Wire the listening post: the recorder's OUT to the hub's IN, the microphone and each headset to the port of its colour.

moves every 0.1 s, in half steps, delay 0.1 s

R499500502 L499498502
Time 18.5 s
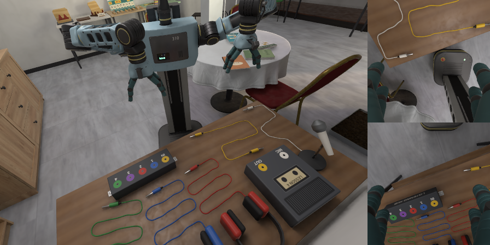C543 R457595393500600500599500516112t519434631i519566631m481566631r481434631e391550430 L555590425500600500401500485112t519566631i519434631m481434631r481566631e591551491

R499494502 L499494502
R499482502e503484499 L499482502e499482497
R497464501e500466500 L497464503e499464497
R497444503e500450500 L497444503e499448497
R497434503e502442501 L497434503e497440497
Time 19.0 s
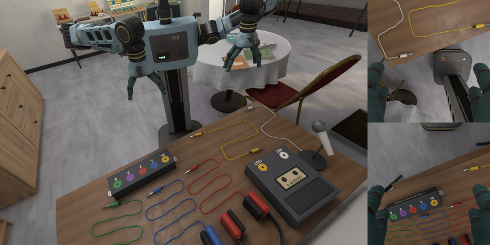C543 R457593393500600500599500516112t519434631i519566631m481566631r481434631e391548430 L555588425500600500401500485112t519566631i519434631m481434631r481566631e591549491

R499434504e503442499 L499434504e497440497
R499438502e503442499 L499438502e499440497
R499440502e503442499 L499440502e499440497
R497442501e503442499 L497442501e499442497
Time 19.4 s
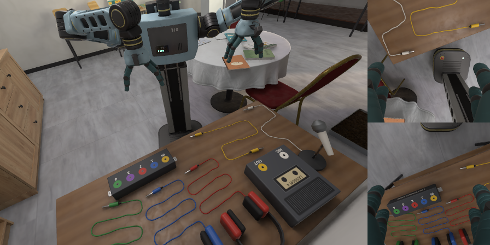C543 R457582393500600500599500516112t519434631i519566631m481566631r481434631e391539430 L555577425500600500401500485112t519566631i519434631m481434631r481566631e591539491

R497446501e501446498 L497446501e499444497
R497460503e499452497 L497458503e501450498
hold
hold
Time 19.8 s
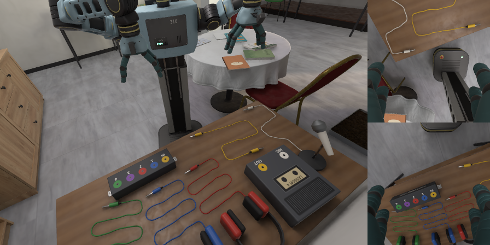C543 R457574393500600500599500516112t519434631i519566631m481566631r481434631e391530430 L555569425500600500401500485112t519566631i519434631m481434631r481566631e591530491

R499496502
hold
hold
hold
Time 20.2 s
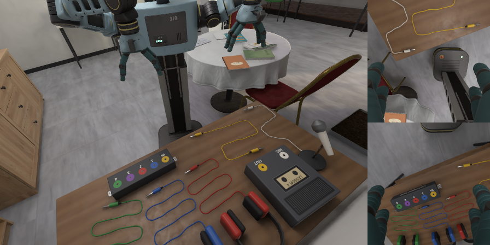C543 R457573393500600500599500516112t519434631i519566631m481566631r481434631e391528430 L555568425500600500401500485112t519566631i519434631m481434631r481566631e591528491

hold
B503496505
B509487516
B518476531
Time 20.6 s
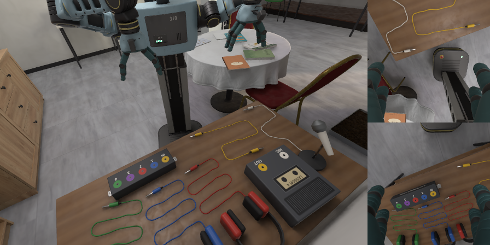C543 R458572392500600500598501517112t519434631i519566631m481566631r481434631e391528427 L556568426500600500402500483112t519566631i519434631m481434631r481566631e590528491

B526465544
B533457555
B537452562
B539451565
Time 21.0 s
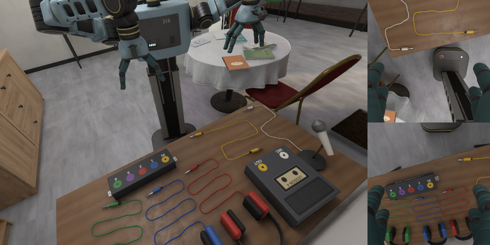C543 R461572377500600500595500530112t519434631i519566631m481566631r481434631e390528409 L553568423500600500404500470112t519566631i519434631m481434631r481566631e581528493

B538451564
R503498507 B535455559
B530461551
B523470539
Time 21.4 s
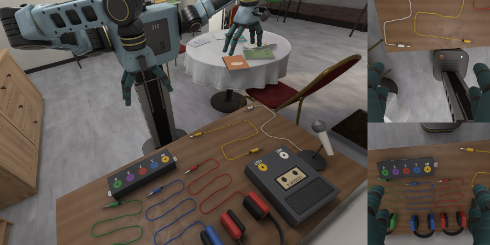C543 R469573359500600500589500546112t519434631i519566631m481566631r481434631e394528377 L552568421500600500411500454112t519566631i519434631m481434631r481566631e566528495

B515480526
B506491511
hold
hold
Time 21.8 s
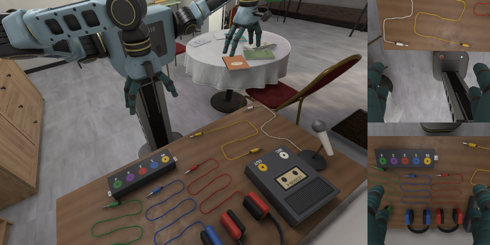C543 R473573353500600500585500552112t519434631i519566631m481566631r481434631e397528363 L551568420500600500414500448112t519566631i519434631m481434631r481566631e560529495

hold
hold
hold
hold
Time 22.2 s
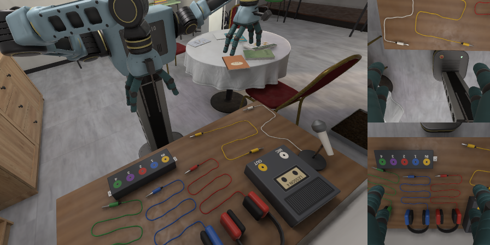C543 R473573353500600500586500552112t519434631i519566631m481566631r481434631e398528363 L552568420500600500414500448112t519566631i519434631m481434631r481566631e560528495

hold
hold
hold
hold
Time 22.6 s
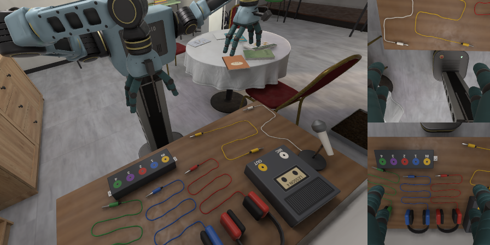C543 R473572354500600500586500552112t519434631i519566631m481566631r481434631e397528363 L551568420500600500414500448112t519566631i519434631m481434631r481566631e560528495

hold
R488510484504500493500t500506500i500494500m500494500r500506500
R477522468508498483500t500512500i500488500m500488500r500512500
R462540443514498470500t500512500
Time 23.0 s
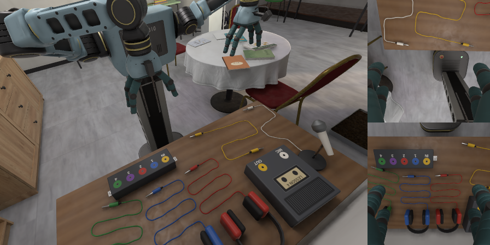C543 R473573352501600501586498552109t519438631i519563631m481563631r481437631e397528363 L552568420500600500414500448112t519566631i519434631m481434631r481566631e560528495

R447556424518498457500t500511500i500489500m500489500r500511500
R432570405519500444500t500511500i500489500m500489500r500511500
R421580394517504434500t500511500i500489500m500489500r500511500
R417580396513512427500t500511500i500489500m500489500r500510500
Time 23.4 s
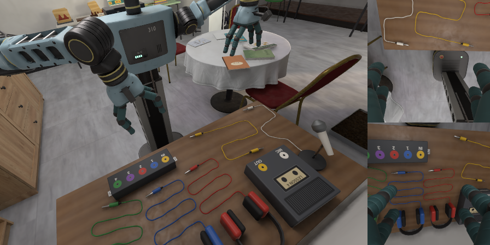C543 R465582340525596512581472551080t519453631i519549632m481549632r481451632e383538361 L552568420500600500414500448112t519566631i519434631m481434631r481566631e560528495

R421574403508518426500t500511500i500490500m500490500r500510500
R433562411500526426500t500511500i500489500m500489500r500511500
R447550416496532428500t500512500i500489500m500489500r500511500
R464538421489542433500t500512499i500489499m500489499r500511499
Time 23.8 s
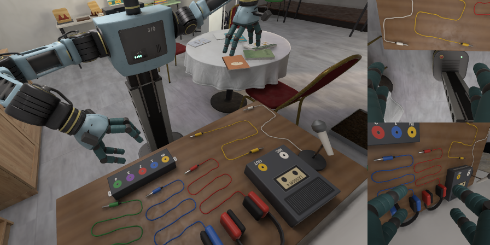C543 R454595322567574510565436541051t519468632i519535632m481535632r481465632e359555368 L551568420500600500414500448112t519566631i519434631m481434631r481566631e560528495

R479532426486550438500t500506499i500488499m500488499r500512499
R492524432484558447500t500505500i500494500m500494500r500506500
R502520439484562453500i500495500m500495500r500505500
R508516447486566457500t500503499i500496499m500496499r500504499
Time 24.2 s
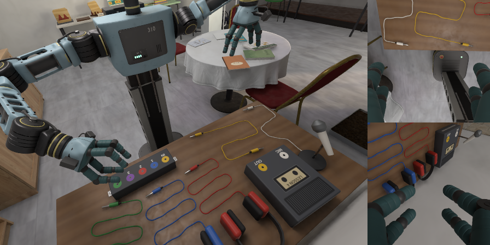C543 R452599311585551487553421531034t519476631i519526631m481526631r481474631e353559373 L551568420500600500414500448112t519566631i519434631m481434631r481566631e560528495

R509514454486568460500t500509497i500485496m500485496r500515496
R506508464489572462500t500499500i500498500m500498500r500502500
R499504475494572465500t500498501
R488504486501572466500
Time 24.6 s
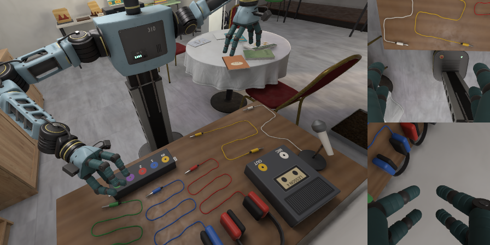C543 R452601302582530451544412519023t519480630i519518630m481518630r481481630e350562375 L551568420500600500414500448112t519566631i519434631m481434631r481566631e560528495

R479514497509572470500
R468532508518572481500
R460550517528572493500i500501500m500501500
R452572526540566507500
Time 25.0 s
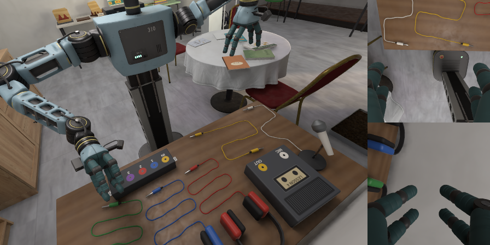C543 R447604300556524421533406495029t519477631i519522631m481522631r481478631e351562374 L551568420500600500414500448112t519566631i519434631m481434631r481566631e560528495

R449588532549558518500
R451600536558548526500
R451606536563540529500
R455606534569530528500
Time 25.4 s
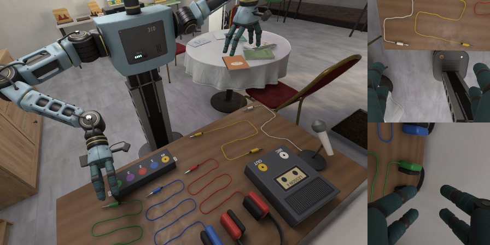C543 R437620305527552419537417459029t519477631i519523631m481523631r481477631e355563371 L551568420500600500414500448112t519566631i519434631m481434631r481566631e560528495

R456602530573524527500
R459594527576518524500
R459584524577512520500
R458572522579504518500
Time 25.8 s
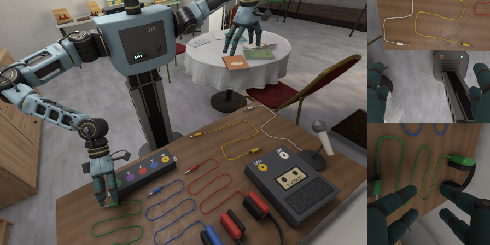C543 R430636309511580441540442429030t519477631i519523631m481523631r481477631e358563369 L551568420500600500414500448112t519566631i519434631m481434631r481566631e560528495

R458560522577498517500
R461544519571492514500
R468530517564488510500
R478516515551486506500
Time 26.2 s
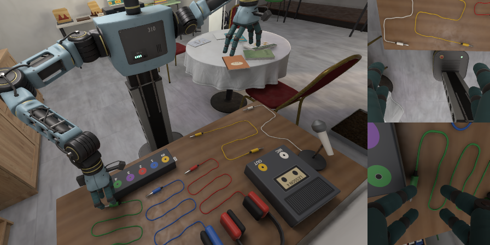C543 R423646312502598478545480413030t519477631i519523631m481523631r481477631e363563366 L551568420500600500414500448112t519566631i519434631m481434631r481566631e560528495

R486508512538486503500
R492504509523490502500
hold
hold
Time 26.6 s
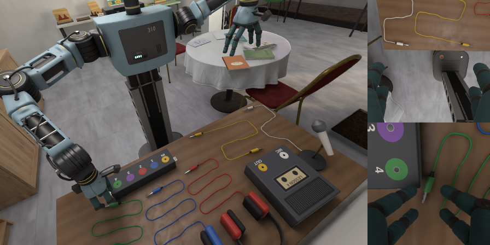C543 R421648314500600499551499414030t519477631i519523631m481523631r481477631e368564363 L551568420500600500414500448112t519566631i519434631m481434631r481566631e560528495

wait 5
R497498503
hold
hold
hold
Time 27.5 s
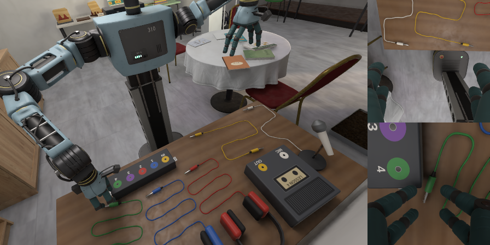C543 R420648315500600500551500414030t519477631i519523631m481523631r481477631e368564363 L551568420500600500414500448112t519566631i519434631m481434631r481566631e560528495

R481506494
R467518486e500500500
R464536483
R475550488
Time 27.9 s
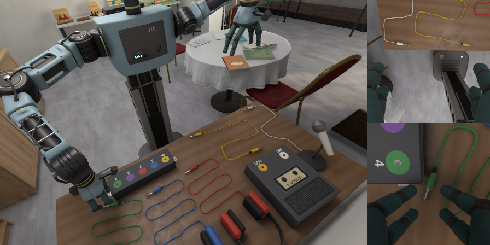C543 R417650313500600500551500414030t519477631i519523631m481523631r481477631e367564363 L551568420500600500414500448112t519566631i519434631m481434631r481566631e560528495

R487558496
R497556500
R500548503
R502536504t500505500i500496500m500496500r500505500
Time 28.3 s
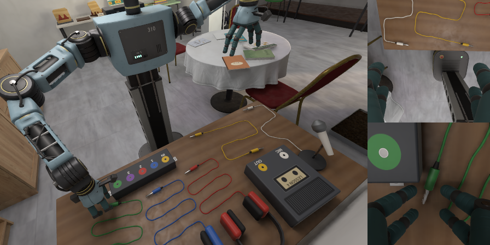C543 R415660312500600500551500414030t519477631i519523631m481523631r481477631e370568363 L551568420500600500414500448112t519566631i519434631m481434631r481566631e560528495

R502526504
R500518503t500505500i500496500m500496500
Rt500505500i500496500m500496500r500505500
Rt500505500i500496500m500496500r500505500
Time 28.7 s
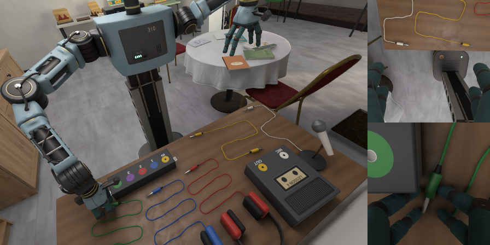C543 R416663312500600500551500414019t519483631i519519631m481519631r481482631e372570362 L551568420500600500414500448112t519566631i519434631m481434631r481566631e560528495

Rt500505500i500496500m500496500
Rt500505500i500496500m500496500r500505500
Rt500505500i500495500m500496500r500505500
Rt500499500i500501500m500496500r500505500
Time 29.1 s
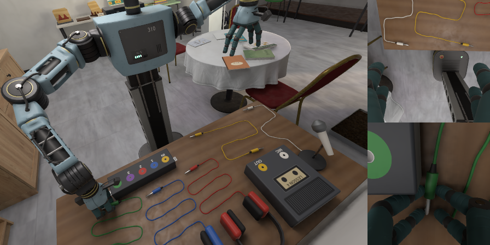C543 R416664312500600500551500414012t519488631i519516631m481514631r481487631e372570362 L551568420500600500414500448112t519566631i519434631m481434631r481566631e560528495

Rm500496500r500505500
Rm500496501r500499500
Ri500499500m500496501r500498500
Rm500495500
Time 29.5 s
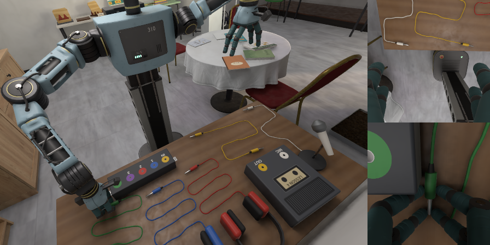C543 R416664312500600500551500414015t519487631i519517631m481510632r481489631e372570362 L551568420500600500414500448112t519566631i519434631m481434631r481566631e560528495

Rt500501500i500499500r500501500
Rt500512495i500482493m500483491r500519492
R493496499t500522488i500467481m500469478r500534479
R487492496t500528482i500459470m500461466r500541467
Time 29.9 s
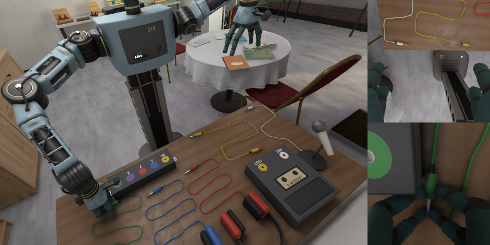C543 R416664312500600500551500414010t519489630i519514631m481507631r481490631e372570362 L551568420500600500414500448112t519566631i519434631m481434631r481566631e560528495

R478492491m500466470r500536470
R470494486t500526484i500460470m500466471
R460496482
R455498481
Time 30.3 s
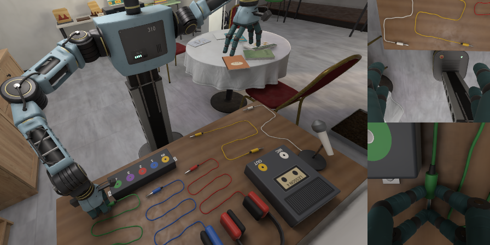C543 R412663310500600500551500414007t519490629i519514631m481503629r481495629e371569363 L551568420500600500414500448112t519566631i519434631m481434631r481566631e560528495

R457498482
R464498483
R473500488
R484502494t500520489i500467480m500472479r500530479
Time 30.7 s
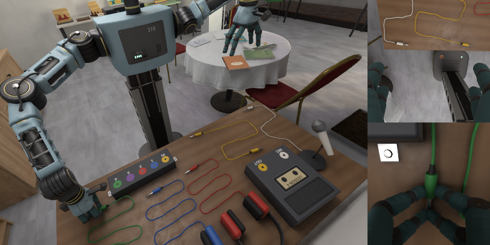C543 R405663307500600500551500414007t519490629i519514631m481503629r481494630e369570364 L551568420500600500414500448112t519566631i519434631m481434631r481566631e560528495

R491502498t500507497i500488495m500489494r500511494
Rt500499500i500501500m500501500r500499500
Rt500497500i500503500m500503500r500497500
Rt500495500i500505500m500506500r500495500
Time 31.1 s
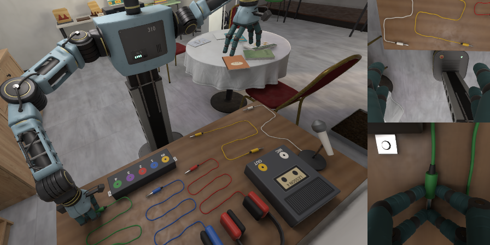C543 R404663306500600500551500414011t519489630i519516631m481504629r481493630e369570364 L551568420500600500414500448112t519566631i519434631m481434631r481566631e560528495

Rt500491500i500508499m500514501r500489500
Rt500492501i500505500m500514502r500490501
Rt500496501i500501500r500492501
R499494501t500499501m500506501r500495501
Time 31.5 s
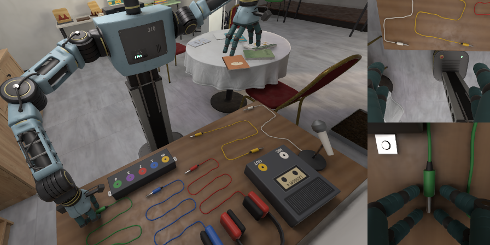C543 R404663306500600500551500414026t519480630i519522631m481518631r481482631e369570364 L551568420500600500414500448112t519566631i519434631m481434631r481566631e560528495

R500480503
R502464504500502500500
R519456512501506499500
R538458521503510497500e497480497
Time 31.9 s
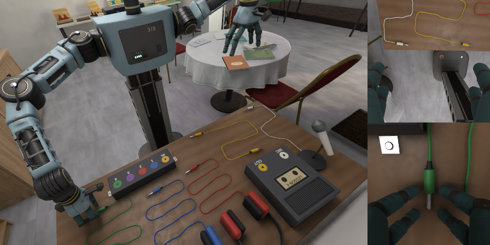C543 R405659307500600500550500414025t519480631i519521631m481520631r481480631e367568364 L551568420500600500414500448112t519566631i519434631m481434631r481566631e560528495

R554464530504512496500e504480496
R555468532504512496500
R542478525
hold
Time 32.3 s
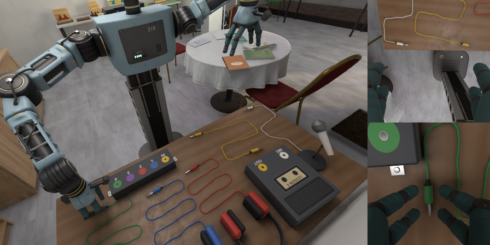C543 R412654311502600501545500411025t519480631i519521631m481520631r481480631e367566364 L551568420500600500414500448112t519566631i519434631m481434631r481566631e560528495

hold
R501496501
hold
hold
R502522504499496499500
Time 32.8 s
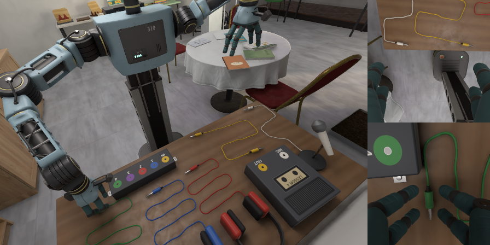C543 R414653312503600502544500410025t519480631i519521631m481520631r481480631e368565364 L551568420500600500414500448112t519566631i519434631m481434631r481566631e560528495

R503542506499492499500
R503554506500490500500
R503548503t500504500i500496500m500495500r500505500
R500538503
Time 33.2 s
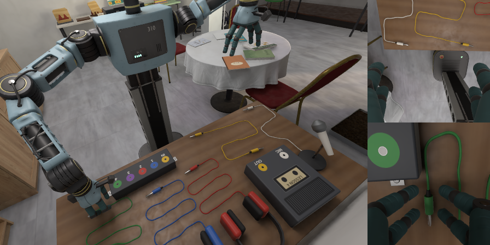C543 R415658312503600502547500412025t519480631i519521631m481520631r481480631e369568363 L551568420500600500414500448112t519566631i519434631m481434631r481566631e560528495

R500528503t500504500i500496500r500506500
Rt500504500i500496500m500495500r500506500
Rt500504500i500496500m500495500r500505500
Rt500504500i500496500r500505500
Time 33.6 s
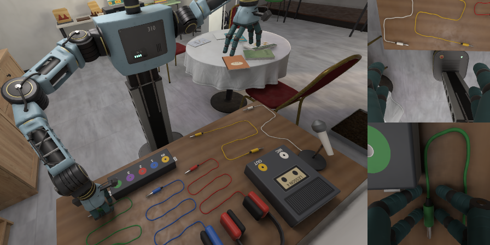C543 R415663312503600502549501413016t519485631i519516631m481515631r481485631e371570363 L551568420500600500414500448112t519566631i519434631m481434631r481566631e560528495

Rt500505500i500496500m500501500r500501499
Rt500504500i500496500r500501499
Rt500505500i500496500
Rt500505500i500496500m500501500r500501500
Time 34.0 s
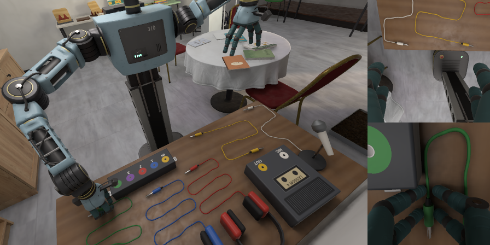C543 R415664312502600502548501413005t519491631i519511631m481514631r481485631e372570363 L551568420500600500414500448112t519566631i519434631m481434631r481566631e560528495

Rt500505500i500496500r500501500
Rt500505500i500496500r500500501
Rt500505500i500501500r500500501
Rt500506498i500492497m500493498r500508498
